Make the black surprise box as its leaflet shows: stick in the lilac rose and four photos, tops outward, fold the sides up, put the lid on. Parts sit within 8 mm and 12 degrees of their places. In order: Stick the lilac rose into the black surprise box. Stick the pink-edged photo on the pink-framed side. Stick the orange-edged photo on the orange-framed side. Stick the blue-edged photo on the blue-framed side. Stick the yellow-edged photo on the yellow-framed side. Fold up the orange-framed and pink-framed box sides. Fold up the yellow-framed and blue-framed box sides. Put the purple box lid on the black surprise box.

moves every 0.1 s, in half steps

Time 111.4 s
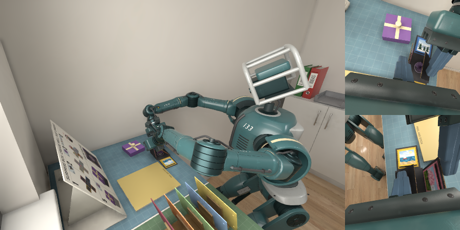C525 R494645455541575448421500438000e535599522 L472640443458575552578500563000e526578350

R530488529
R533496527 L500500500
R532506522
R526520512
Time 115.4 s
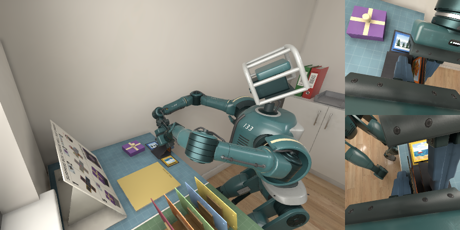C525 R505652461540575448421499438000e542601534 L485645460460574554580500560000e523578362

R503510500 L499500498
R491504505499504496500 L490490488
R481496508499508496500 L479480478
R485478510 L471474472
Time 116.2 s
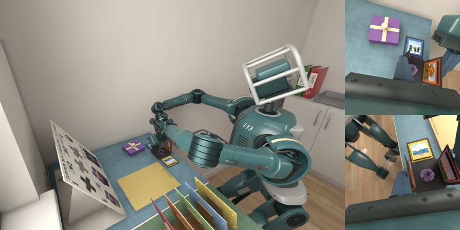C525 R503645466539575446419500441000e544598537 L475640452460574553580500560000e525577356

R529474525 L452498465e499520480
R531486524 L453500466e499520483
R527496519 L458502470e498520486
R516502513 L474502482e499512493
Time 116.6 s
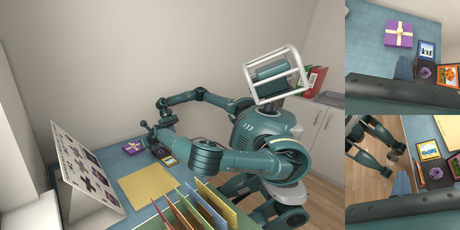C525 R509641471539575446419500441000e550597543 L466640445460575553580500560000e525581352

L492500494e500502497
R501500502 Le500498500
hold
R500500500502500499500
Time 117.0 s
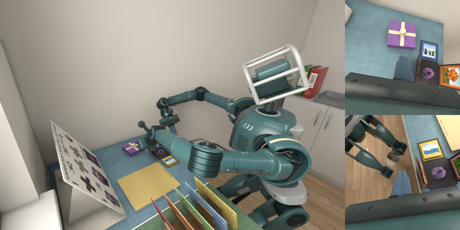C525 R510641472539574446419500441000e550597543 L465639444460574553580500560000e525582352

R497498500506504500500 L502498499499498496500
R494494502510506502500 L506496498497494490500
R491490505518512503500 L510492497491488484500
R488486508527516504500 L513490494488484476500
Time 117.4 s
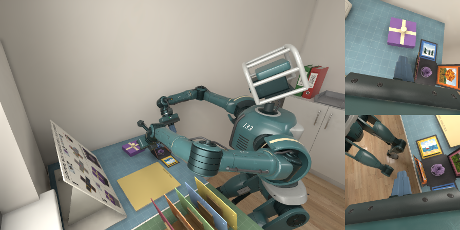C525 R509640472536579450416504445000e550594543 L466639443463579549577496563000e525580353

R485484507531520505500 L516486491487480472500
R484484509531522505500 L519486492484478472500
R482482510531524508500 L519486492482478473500
R482482510531524508500 L521486490482476473500
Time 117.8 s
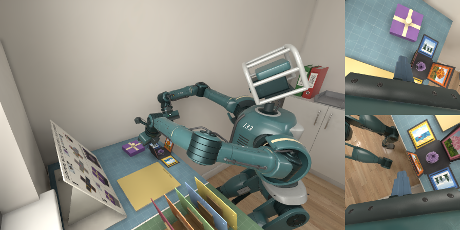C525 R506636474526590465408511461000e550587541 L470636442474590535565490575000e525576360

R479482510528524508500 L522488489485474476500
R475486511526528506500 L528492489486472478500
R469492513522532505500 L536496487489470481500
R464498513518532503500 L542498485493468482500
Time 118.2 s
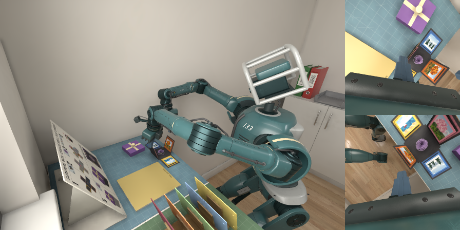C525 R500634476516596478402512483000e548581537 L476634439483596522546488588000e525571365

R460502515516534500500e489482478 L547502484494466484500
R458502515514536501500 L548504485494464484500e514472498
R456502516514536504500 L551504486494464487500e516470500
R458502515514536504500 L551502486492464488500e514474498
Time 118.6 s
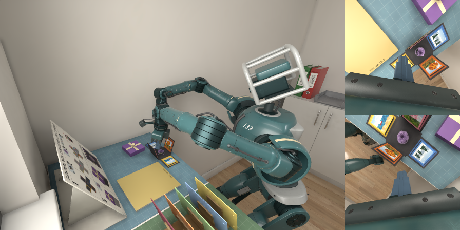C525 R491634480510598486401512510000e546578532 L486634436489598514520488597000e528566364

R456502514513536502500 L549502484492462488500
R456502514513536502500 L548502485492462488500
R458502515512538505500 L549504484492464488500
R458502515512538505500 L549504484491464489500
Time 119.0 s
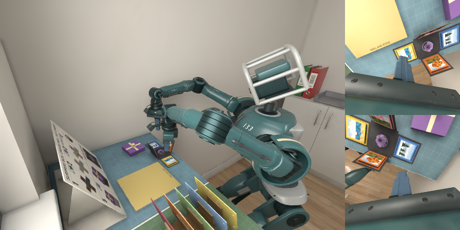C525 R482635483506600493408508538000e542577527 L497634433495600507492493599000e531561363

R458506515511536507500 L548506485492462491500
R461514512508536506500 L545514488492462491500
R468532512507538505500 L536530490495462494500
R475548508504538502500 L529546494496464495500
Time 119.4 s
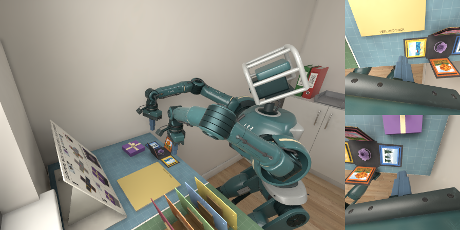C525 R474638486501600499422501562000e539578522 L506638430499600501464499593000e533558364

R480558507501536502500 L523556493497464497500
R484558506501534502500 L519558494499466498500
R488546502501526502500 L513546497500474500500
R493530501500516500500 L509532498500482500500
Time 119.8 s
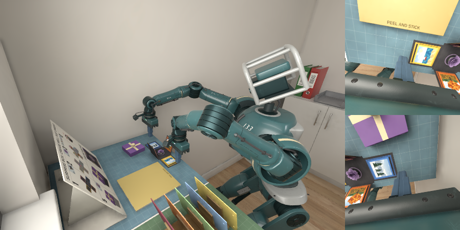C525 R471649487501600500437500578000e536583520 L510648429500600500445500583000e532559366

R497514503500508500500
L502504499
hold
hold
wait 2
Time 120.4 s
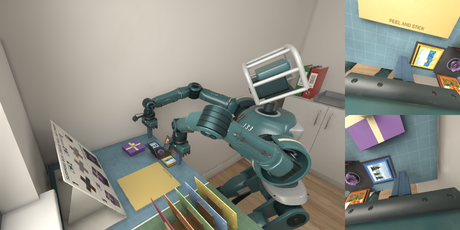C525 R470651487501600500441500581000e536584520 L511651429500600500440500580000e532559367

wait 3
R499510498 L497506505
R499522496 L494514508
R500530494 L494524508
R500528494500498500500 L494528508
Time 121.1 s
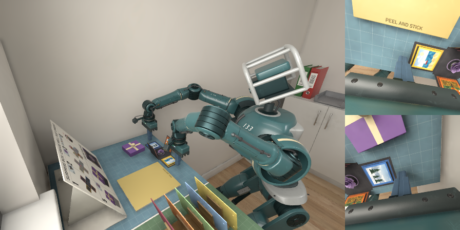C525 R470655486501600500442500581000e535586520 L510654430500600500440500580000e531561369

R500522497 L497522505
R500512500 L498512501
R500504500
L500502500
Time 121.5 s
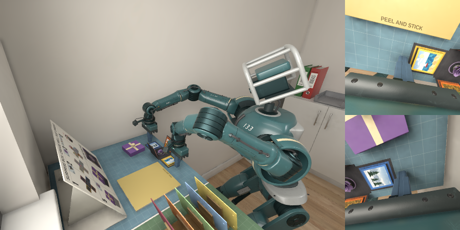C525 R470658486500600500441500581000e535587519 L509657431500600500440500580000e529563370

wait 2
R503504497 L498502504
R506504492e502492499 L495502507
R508504491 L492502509
R507504489 L492502509
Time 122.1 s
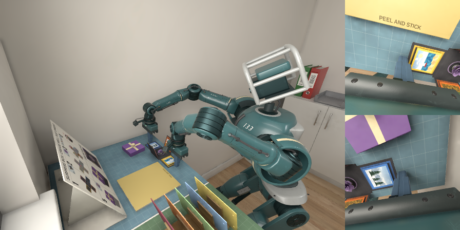C525 R471657485500600500441500581000e535586519 L509657432500600500440501580000e529563371

R505504493
hold
hold
R503500495 L497498503
R503494495 L497492503
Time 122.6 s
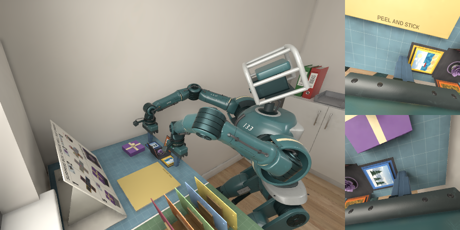C525 R471657485500600501441499581000e535586519 L508657432501600499440501580000e529563371

R503484495 L498482504
R505474493 L497474505
R507470489 L495468510
R508466488 L492464512
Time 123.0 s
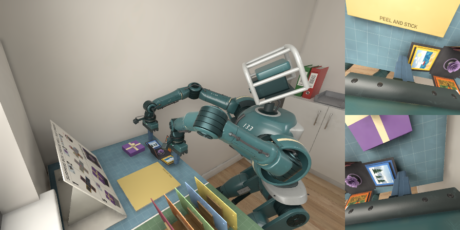C525 R471653484500600501441499581000e536583519 L508652433501600499440501580000e530561371

R511464482 L487464516
R513468481 L486466517
R510482484 L489478515
L494494508
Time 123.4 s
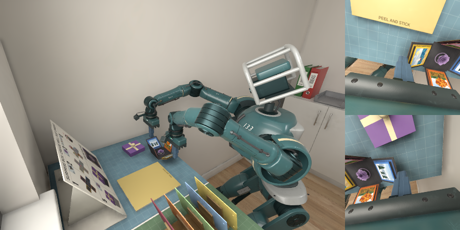C525 R473646482500600501441499581000e537580519 L506645435501600499440501580000e531560371

R498514501 L500514497
R494528508 L507528489
R491540511 L507536489
R494540508 L506536492
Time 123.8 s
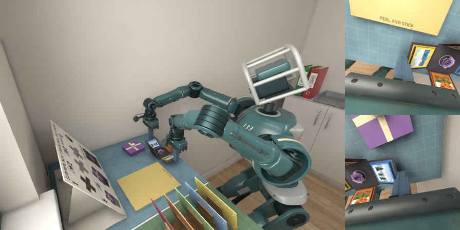C525 R472651484500600501441499581000e536583519 L508650433501600499440501580000e530561370

R494528505 L506526492
R495518507 L506516492
R495514507 L505514493
R497514503 L502516499
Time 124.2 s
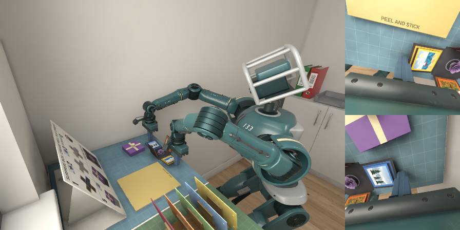C525 R471655485501600500441500581000e535586519 L509654432500600500440500580000e530562370

R500510497 L497512503
R505502493 L495502507
R506486492 L494484508
R506470492 L492470509e510484505
